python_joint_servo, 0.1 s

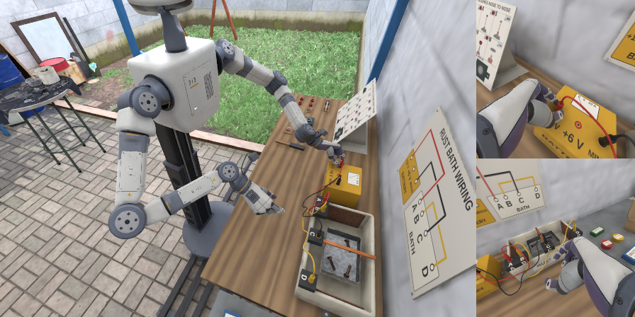R joints 24 47 -58 125 -4 -67 125, 507 -130 214, 42 55 -72, 79 -61 -1, 30, tips 15 16 124, 15 78 125, 6 43 74, -10 40 66, -21 39 60. L joints 39 45 -71 85 -7 -49 151, 655 278 117, 62 -40 -68, -54 -84 1, 3, tips 18 -36 124, 17 -63 126, 6 -45 63, -10 -43 56, -22 -41 51. Torso joints 907. Base. Camera 647 -582 891, -39 60 -69, 86 50 -5
right.servo_j([0.413, 0.818, -1.004, 2.176, -0.073, -1.168, 2.179])
right.gripper.move(0.030)
right.move_thumb(0.015, 0.016, 0.124)
right.move_index(0.015, 0.078, 0.125)
right.move_middle(0.006, 0.043, 0.074)
right.move_ring(-0.010, 0.040, 0.066)
right.move_little(-0.021, 0.039, 0.060)
left.servo_j([0.688, 0.787, -1.247, 1.488, -0.130, -0.850, 2.644])
left.gripper.move(0.003)
left.move_thumb(0.018, -0.036, 0.124)
left.move_index(0.017, -0.063, 0.126)
left.move_middle(0.006, -0.045, 0.063)
left.move_ring(-0.010, -0.043, 0.056)
left.move_little(-0.022, -0.041, 0.051)
torso.move(0.907)
base.move(0.000, 0.000, 0.000)

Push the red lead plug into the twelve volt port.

right.servo_j([0.412, 0.819, -1.004, 2.177, -0.074, -1.168, 2.179])
right.gripper.move(0.029)
right.move_middle(0.006, 0.043, 0.075)
left.servo_j([0.690, 0.795, -1.245, 1.500, -0.123, -0.853, 2.639])
left.gripper.move(0.012)
left.move_thumb(0.015, -0.028, 0.124)
left.move_index(0.015, -0.067, 0.125)
left.move_middle(0.006, -0.044, 0.069)
left.move_ring(-0.010, -0.040, 0.059)
left.move_little(-0.021, -0.039, 0.056)
